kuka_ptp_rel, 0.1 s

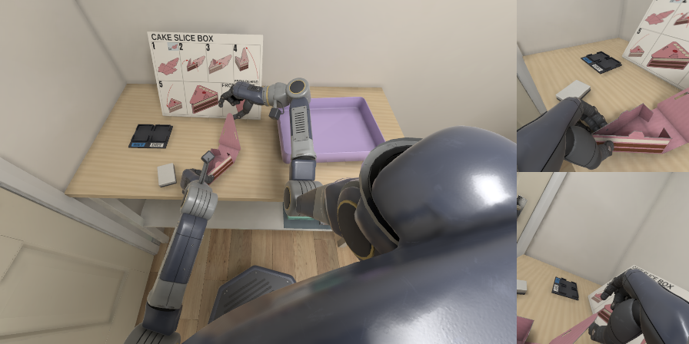R joints 17 34 13 72 64 -80 -63, 611 -227 153, 37 51 -78, 64 47 61, 26, tips 15 18 124, 15 75 125, 6 43 74, -9 41 66, -21 39 59. L joints -33 12 -13 91 -28 -67 99, 486 -71 35, 31 -54 -78, -80 -59 9, 16, tips 17 -34 123, 21 -66 125, 5 -63 125, -13 -60 121, -27 -62 109. Torso joints 586. Base. Camera 92 -36 633, 46 -27 -85, -51 -86 0

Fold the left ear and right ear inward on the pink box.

R: PTP_REL {A1 -0.09, A2 -0.12, A3 -0.03, A4 0.38, A5 -0.03, A6 -0.02, A7 0.26}
L: GRIP(1.0)
